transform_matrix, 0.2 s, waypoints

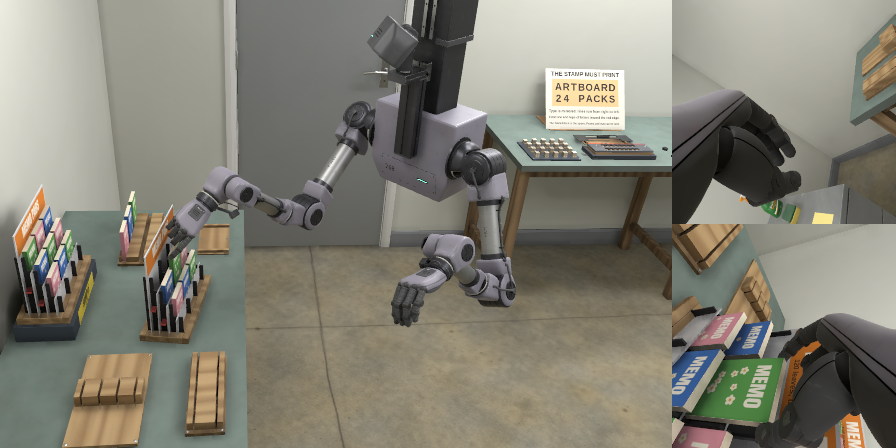R 725 -285 207, 44 -46 -77, 80 60 10, 47, tips 15 4 124, 24 88 125, 5 44 64, -12 42 57, -28 39 52. L 539 355 228, 55 22 -80, -83 24 -50, 14, tips 15 -32 124, 22 -62 125, 5 -61 125, -12 -62 122, -31 -63 110. Base. Camera 1601 1037 1189, -66 -57 -50, -68 73 6
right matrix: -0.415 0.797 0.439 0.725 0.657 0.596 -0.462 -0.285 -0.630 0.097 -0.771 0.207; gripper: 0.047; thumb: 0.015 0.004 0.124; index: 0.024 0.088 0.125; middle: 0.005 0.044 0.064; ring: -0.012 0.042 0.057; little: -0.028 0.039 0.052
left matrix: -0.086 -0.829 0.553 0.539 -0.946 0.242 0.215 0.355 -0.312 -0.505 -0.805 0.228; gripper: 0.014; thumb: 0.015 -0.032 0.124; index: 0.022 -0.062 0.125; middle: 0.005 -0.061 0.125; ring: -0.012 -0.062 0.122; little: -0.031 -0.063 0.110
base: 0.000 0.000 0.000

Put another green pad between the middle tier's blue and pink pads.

right matrix: -0.415 0.797 0.438 0.725 0.657 0.596 -0.462 -0.285 -0.629 0.096 -0.771 0.195; gripper: 0.032; thumb: 0.016 0.012 0.124; index: 0.023 0.081 0.126; ring: -0.011 0.041 0.058; little: -0.027 0.039 0.053
left gripper: 0.015; index: 0.022 -0.063 0.125; little: -0.031 -0.062 0.109
